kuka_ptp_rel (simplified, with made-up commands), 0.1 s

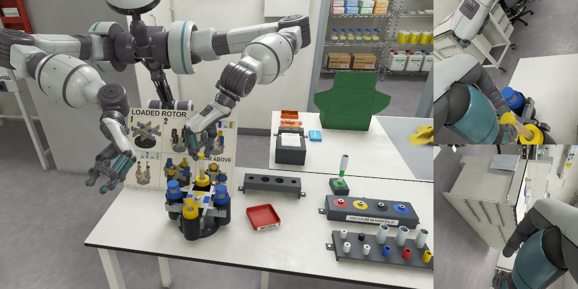R joints 131 12 -109 91 -148 55 -157, 897 150 244, 77 -37 -53, 42 91 -1, 16, tips 22 33 153, 23 84 155, 9 54 93. L joints -19 107 43 107 117 -44 -30, 683 373 215, 4 -2 -100, -65 76 -4, 6, tips 21 -40 153, 24 -76 155, 9 -56 78. Torso joints 424. Base. Camera 1454 551 698, -86 -14 -50, -15 99 -3

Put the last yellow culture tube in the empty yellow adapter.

R: GRIP(15.6)
L: PTP_REL {A1 -0.74, A2 0.11, A3 -0.40, A4 0.08, A5 -0.21, A6 1.06, A7 -0.26}
L: GRIP(0.0)
